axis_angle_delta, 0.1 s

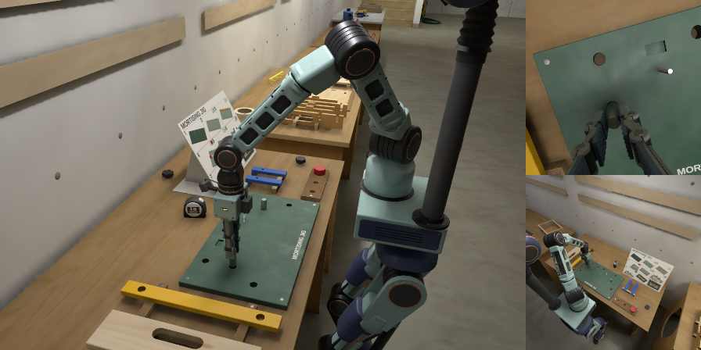R 405 259 919, 0 0 -100, 0 -100 0, 18. Base. Camera 92 1099 1615, 24 -85 -47, -96 -28 2

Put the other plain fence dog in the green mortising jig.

position: 0.0 0.0 -0.5; rotation: 0.55 -0.82 -0.15 0.2; gripper: 0.0
base: 0.0 0.0 0.0
